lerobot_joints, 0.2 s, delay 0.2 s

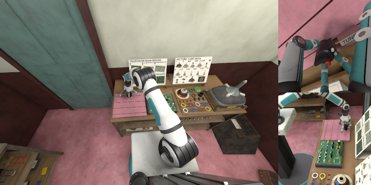R joints -22 61 74 0 45 22, 655 244 60, 0 0 -100, 100 0 0, 48, tips 0 -32 146, 109 -35 133, 19 26 147, -19 26 146, -111 -36 131. Torso joints 671. Base. Camera 18 183 909, 61 -5 -79, -8 -100 0
{"j1.pos": -22.2, "j2.pos": 61.4, "j3.pos": 73.8, "j4.pos": 0.2, "j5.pos": 44.9, "j6.pos": 22.4, "grip.pos": 31, "thumb_x.pos": 0.0, "thumb_y.pos": -32.3, "thumb_z.pos": 146.1, "index_x.pos": 109.0, "index_y.pos": -35.1, "index_z.pos": 132.8, "middle_x.pos": 19.0, "middle_y.pos": 25.7, "middle_z.pos": 146.6, "ring_x.pos": -19.0, "ring_y.pos": 26.3, "ring_z.pos": 146.1, "little_x.pos": -111.1, "little_y.pos": -36.1, "little_z.pos": 130.8, "t1.pos": 670.7, "forward.pos": 0.0, "left.pos": 0.0, "turn_left.pos": 0.0}

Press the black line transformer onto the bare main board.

{"j1.pos": -22.2, "j2.pos": 62.0, "j3.pos": 73.6, "j4.pos": 0.2, "j5.pos": 44.4, "j6.pos": 22.4, "grip.pos": 23, "thumb_x.pos": 0.0, "thumb_y.pos": -25.9, "thumb_z.pos": 146.6, "index_x.pos": 112.8, "index_y.pos": -36.3, "index_z.pos": 128.8, "middle_x.pos": 14.4, "middle_y.pos": 19.5, "middle_z.pos": 146.6, "ring_x.pos": -15.9, "ring_y.pos": 21.7, "ring_z.pos": 146.6, "little_x.pos": -113.8, "little_y.pos": -37.3, "little_z.pos": 128.1, "t1.pos": 670.8, "forward.pos": 0.0, "left.pos": 0.0, "turn_left.pos": 0.0}
